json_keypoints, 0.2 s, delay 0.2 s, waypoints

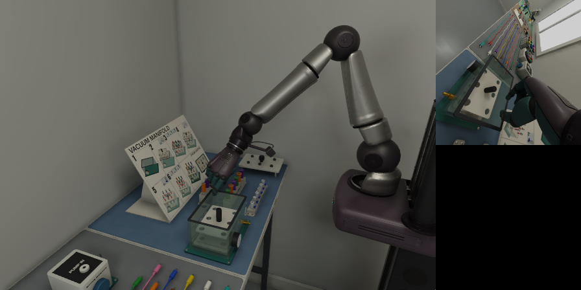R 493 218 153, 35 -3 -94, 3 100 -2, 14, tips 15 26 124, 15 67 126, 6 43 71, -10 40 62, -22 39 57. Base. Camera 112 912 643, 44 -81 -39, -88 -48 -1
{"arm": {"points": [451.7, 222.1, 265.5, 492.6, 201.1, 153.4, 493.7, 234.8, 152.6], "thumb": [14.9, 26.4, 124.5], "index": [15.4, 67.4, 125.6], "middle": [6.3, 42.9, 70.8], "ring": [-9.8, 40.5, 62.3], "little": [-21.6, 39.0, 56.6]}, "base": [0.0, 0.0, 0.000]}

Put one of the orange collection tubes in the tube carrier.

{"arm": {"points": [518.5, 156.4, 246.2, 558.7, 122.7, 137.0, 569.9, 155.1, 136.5], "thumb": [14.8, 26.3, 124.5], "index": [15.7, 67.2, 125.6], "middle": [6.3, 43.0, 73.4], "ring": [-9.8, 40.5, 65.5], "little": [-20.6, 39.0, 59.0]}, "base": [-0.9, 0.3, 0.000]}
